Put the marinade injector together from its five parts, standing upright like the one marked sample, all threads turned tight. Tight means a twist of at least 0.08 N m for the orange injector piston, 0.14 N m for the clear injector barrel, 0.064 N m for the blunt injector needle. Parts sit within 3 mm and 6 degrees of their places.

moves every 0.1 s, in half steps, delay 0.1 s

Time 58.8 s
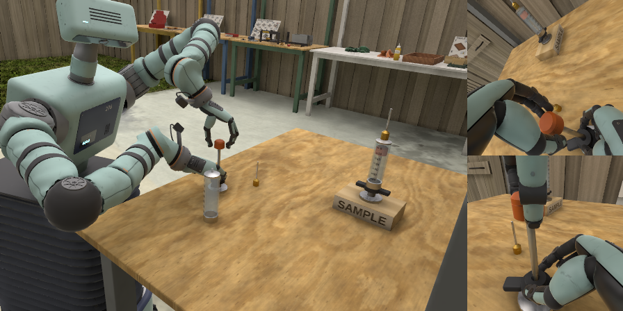C525 R498613462538569562585500448013t516521604i516556606m505538553e438586377 L498589463499600499402499482033t513483605i520438605m505437605e483527534

L499494501501406499500t500495500i500505500m500505500
L499494501501438499500t500498500i500505500m500505500
L499496501501482499500t500501500i500505500m500505500e479494476
L500498503501524499500t500499500i500501500m501500500
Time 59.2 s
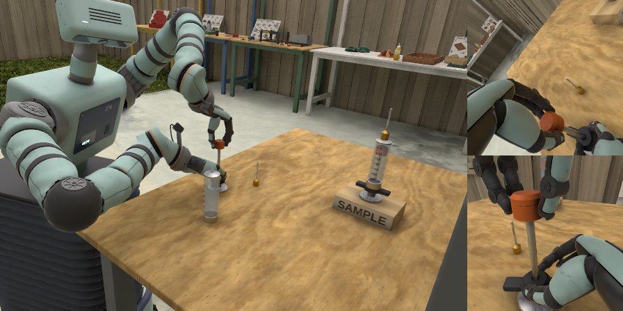C525 R498613462538569562585500448013t516521604i516556606m505538553e438586377 L498589463500600500428499430023t513478605i520444606m505443605e470519517

L500498503500564500500t500494499i500502499m500501499
L499498501500598500500t500489497i499504498m500503498
L500498503500614500500t500486496i499507498m500506498
L500498503499616501500m500506498
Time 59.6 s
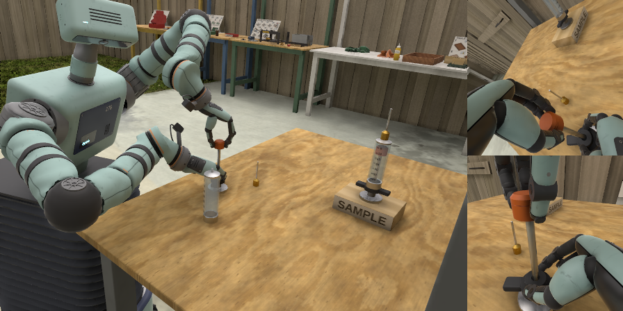C525 R498613462538569562585500448013t516521604i516556606m505538553e438586377 L498589463500600501402500480020t513477604i520444605m505443605e476520527

L500496503499616501500i499507498m500506498
L500496503497618500500
L500498503497618500500
L501496501499618501500
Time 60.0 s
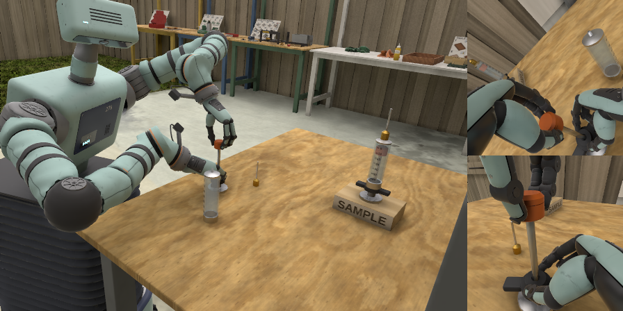C525 R498613462538569562585500448013t516521604i516556606m505538553e438586377 L498589463499600501416499554020t513476604i520445605m506444605e490536549

L501496501499618501500
L501498501499618501500
L501496501499616501500
L500496500499616501500
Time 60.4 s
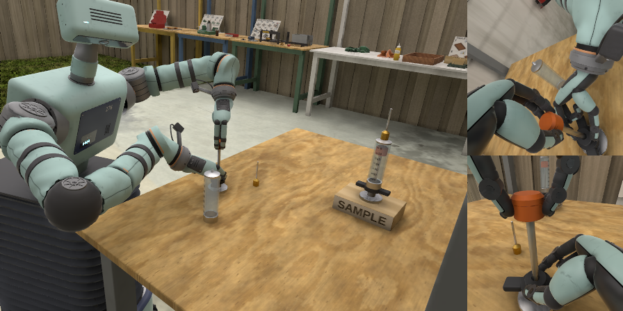C525 R498613462538569561585500448013t516521604i516556606m505538553e438586377 L498589464500600502501498600020t513476604i520445605m506444605e495554559

L500498500499618501500
L499496499500618503500t500490497i499506499
L499496499500594503500t500496499i500502499m500502499
L499496499499562501500t500501500i500499500m500499500e497514436
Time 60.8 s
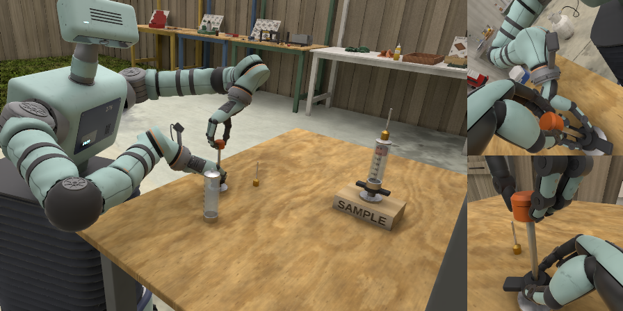C525 R498613462538569561585500448013t516521604i516556606m505538553e438586377 L499589463500600500576500565020t513477604i520445605m506444605e498564545

L497496500500532500500t500501500
Lt500501500i500498500m500498500
Lt499502500i500498500m500497500
L499498501500502500500t499505500i500495500m500495500
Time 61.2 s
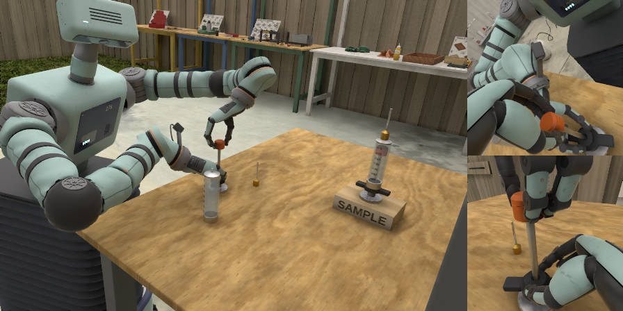C525 R498613462538569561585500448013t516522604i516556606m505538553e438586377 L499589463500600500588500548024t514479605i520443605m506442605e497565537

Lt499506500i500495500
hold
L497498500500486500500t500502500
L497498500500468500500m500499500
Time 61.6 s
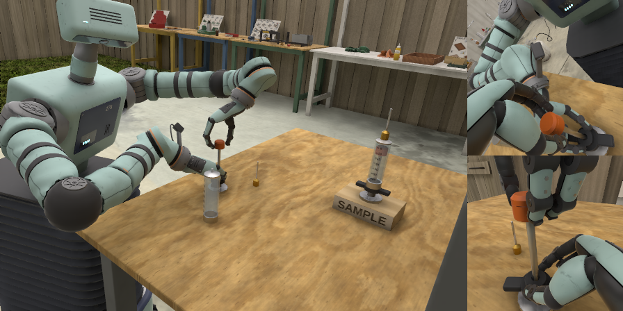C525 R498613462538569562585500448013t516521604i516556606m505538553e438586377 L499589463500600500588500548034t513484605i520438605m506438605e497565537

L500498503500436500500
L500498503500404500500e503508572
L500498503500388500500
L499496501500382500500
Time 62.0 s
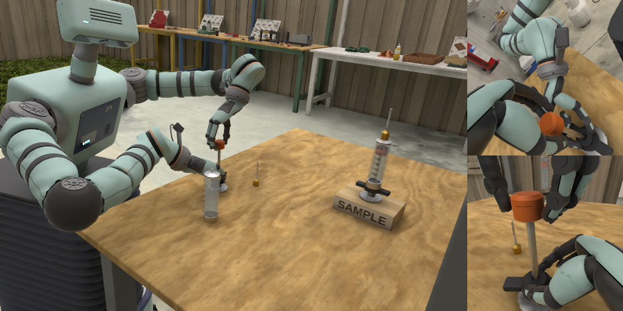C525 R498613462538569562585500448013t516521604i516556606m505538553e438586377 L499589463500600501548499588035t513484605i520437605m506437605e498566548

L497496500497382500500
L497496500497384500500
L499496501499384499500
L500496500499382499500
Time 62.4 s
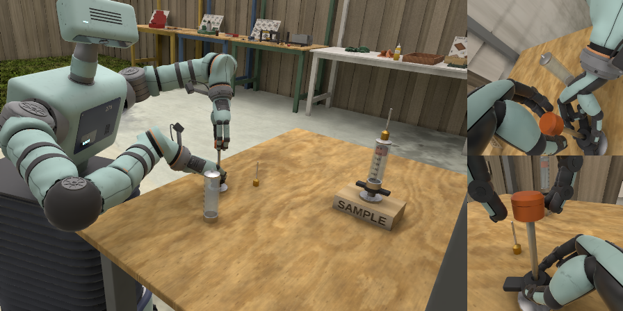C525 R498613462538569561585500448013t516522604i516556606m505538553e438586377 L498589463499600501462499593035t513484605i520437605m506437605e495555558

L499496499499382499500
L499496499500382500500
L500496500501382499500
L500496500503382497500t500499500m500501500
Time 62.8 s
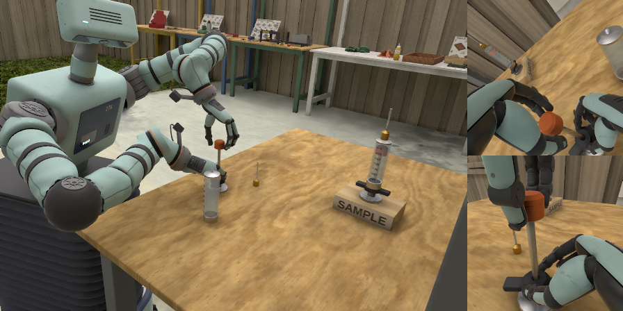C525 R498613462538569562585500448013t516521604i516556606m505538553e438586377 L498589463498600499404498529035t513484605i520437605m506437605e490536546

L499496501503382497500t500495500i500504500m500505500
L500494503503382497500
L500494500503404497500t500495500i500504500m500505500
L500494500501436499500t500496500i500504500m500505500
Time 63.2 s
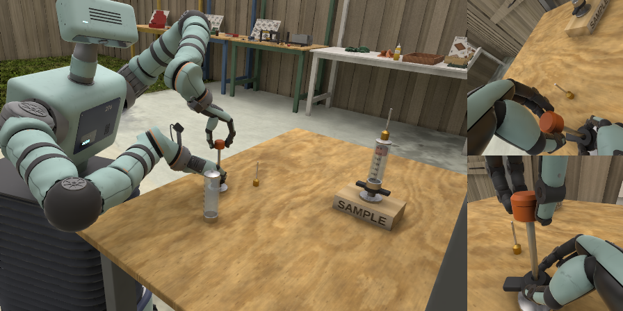C525 R498613462538569562585500448013t516521604i516556606m505538553e438586377 L498589463499600500416499445027t513480605i520441605m506441605e475521523

L500494503501478499500t500496500i500504500m500505500e478492474
L500496503501518499500t500496500i500504500m499500500
L497498503500560500500t499500500i500505500m500499500
L499498504500596500500t500497499i499501500m500503499
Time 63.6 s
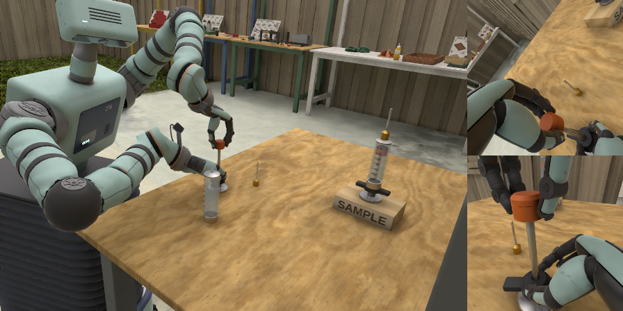C525 R498613462538569562585500448013t516521604i516556606m505538553e438586377 L499589463500600500420500441022t514478605i520444605m505443606e470519517

L500498503499614501500t500492498i499503499m500506498
L500498503499618501500t500486496i499505498m500508497
L500498503497618500500i499506498
L500498503497618500500t500487496i499506498
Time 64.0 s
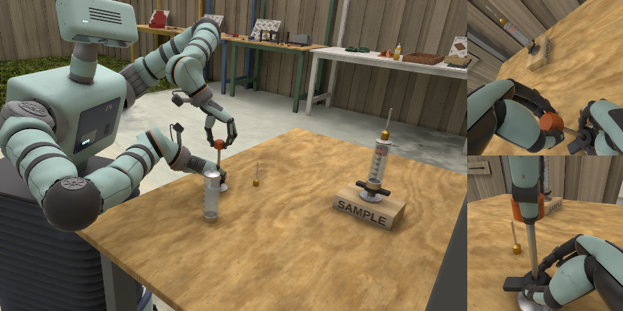C525 R498613462538569562585500448013t516521604i516556606m505538553e437586377 L498589463499600501402499521020t514476604i520445605m506444605e483526538

L500496503499618499500m499507498
L500496503500618500500
L501498501499618501500
L501498501499618501500
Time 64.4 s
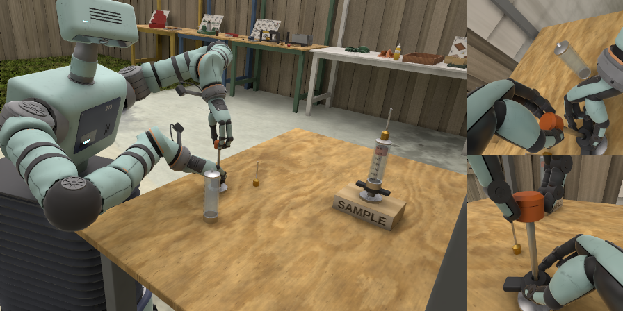C525 R498613462538569561585500448013t516521604i516556606m505538553e437586377 L498589463500600502455498589019t514476604i520445605m505444605e493545556

L501496501499618501500
L503496500499618501500
L500498500497618503500
L499498499499616501500t498489497m500506498
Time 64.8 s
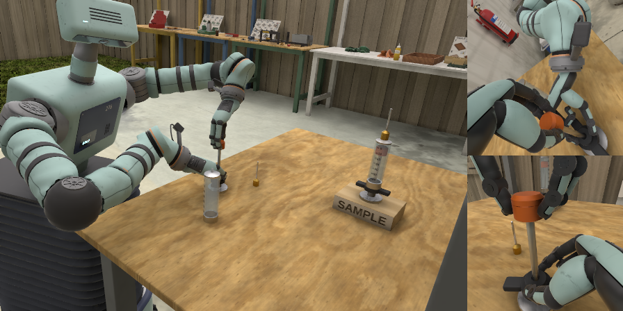C525 R498613462538569561585500448013t516521604i516556606m505538553e438586377 L499589464501600501542499591019t514476604i520445605m505444605e497560554

L499496499499596501500t499495499i500503499m500503499
L499496499501566501500t500501500i500499500m500499500e497512433
L499496501500524500500t500501500
L499498501500482500500t500501500i500498500m500498500e503516506
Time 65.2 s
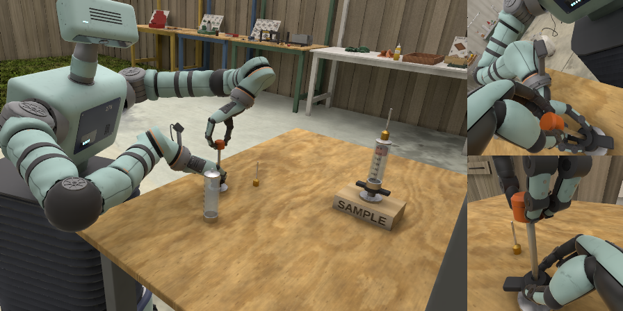C525 R498613462538569562585500448013t516521604i516556606m505538553e438586377 L499589463500600500586500551022t515478604i520444605m505444605e498565539

L499498501501440499500t500502500i500498500m500498500
L499498501501404499500t500503500i500496500m500496500
L499498501500386500500t499506500i500495500m500495500
L499496501499382501500t499505500
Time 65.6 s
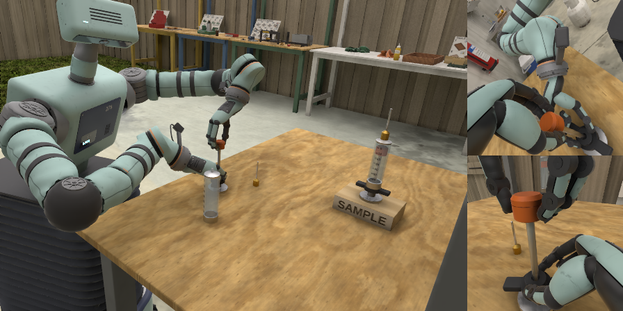C525 R498613462538569562585500448013t516521604i516556606m505538553e438586377 L499589463501600502548498588027t515480604i520441605m505440605e498566548

L499496501497384500500t499503500
L499496501497384500500t499501500
L497496500497382500500i500499500
L499498499500382500500
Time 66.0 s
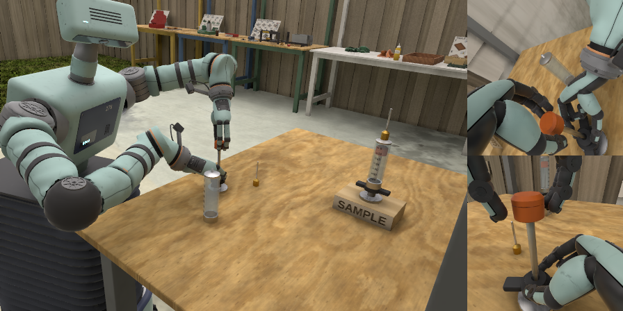C525 R498613462538569561585500448013t516522604i516556606m505538553e437586377 L498589463499600501462499593034t513484605i520438605m505437605e495555558

L499498499500382500500
L500496500500382497500
L500496500501382499500
L499496501501382499500t500499500m501501500
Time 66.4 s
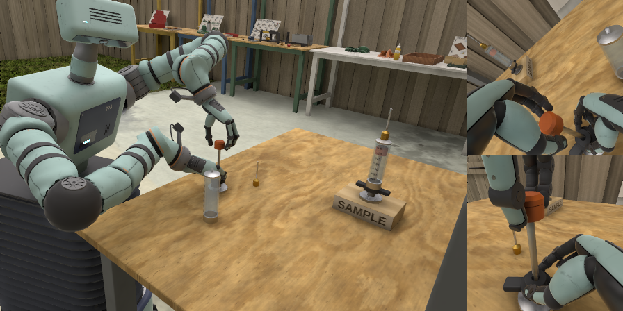C525 R498613462538569562585500448013t516522604i516556606m505538553e438586377 L498590463498600499404499529035t513484605i520437605m505437605e490536546

L499496501503382497500t500495500i500504500m501505500
L501494501503382497500
L500494500503404497500t500495500i500504500m500505500
L499494501503436497500t499496500i500504500m500506500
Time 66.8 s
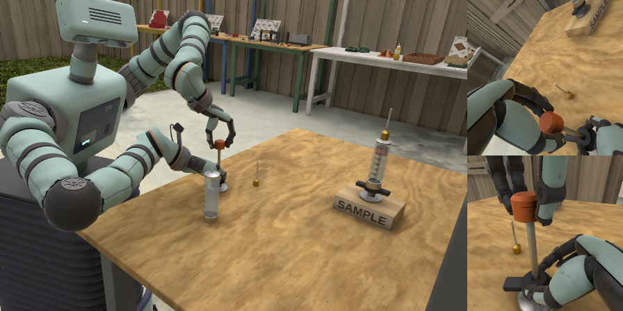C525 R498613462538569562585500448013t516522604i516556606m505538553e438586377 L499589463499600499416499445027t513480605i520440605m506441605e475521523

L500496503501464499500t499496500i500504500m500506500e470494463
Lt500496500i500504500m500501499
L499496501500498500500t500501500i500504500
L499496501t500496499i500501500m499505498
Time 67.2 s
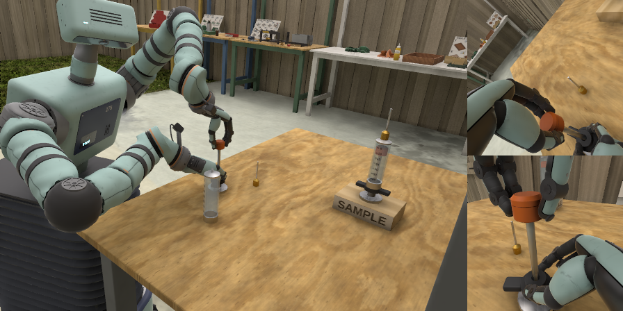C525 R498613462538569562585500448013t516521604i516556606m505538553e438586377 L499589463500600500431500428022t513478605i520443605m506443606e468519515

Lt501491498i499503499m499508498
Lt501489497
L499498501500506500500i499504499m500507498
L499496501500522500500
L500496503500546500500i499505499m500508498
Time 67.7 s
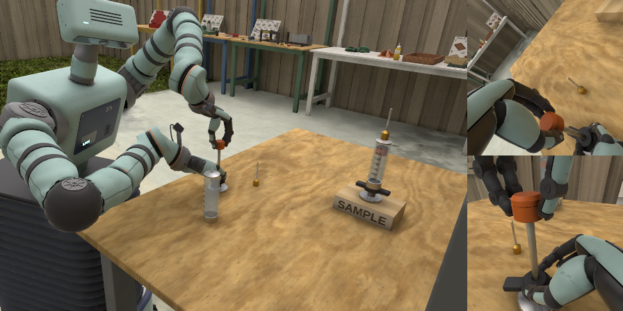C525 R498613462538569562585500448013t516521604i516556606m505538553e438586377 L499589463500600500430500429021t513477604i520444605m505444606e468519515

L500498503500580500500
L499498504499606501500t499489497
L499498504499614501500t499487496m500508497
L500498503499616501500i500506498
